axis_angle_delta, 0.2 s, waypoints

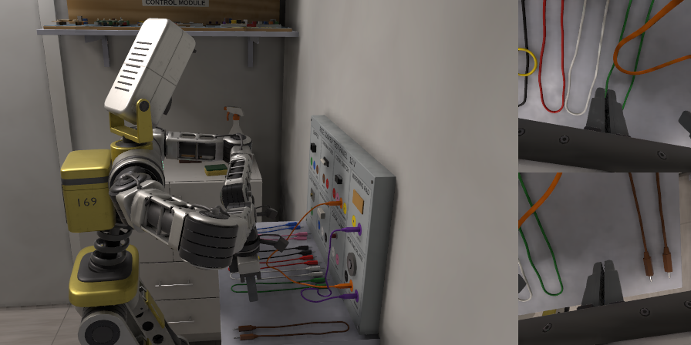R 302 -241 50, 13 -2 -99, -12 -99 0, 3. L 325 -117 51, 20 -2 -98, -13 -99 0, 3. Base. Camera 91 -1164 685, 22 92 -32, 97 -23 1

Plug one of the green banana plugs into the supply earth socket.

right position: -0.1 -0.8 -1.4; gripper: 0.6
left position: 4.0 -1.4 -0.9; rotation: -0.18 -0.98 0.00 6.0; gripper: 0.6
base: 0.0 0.0 0.0
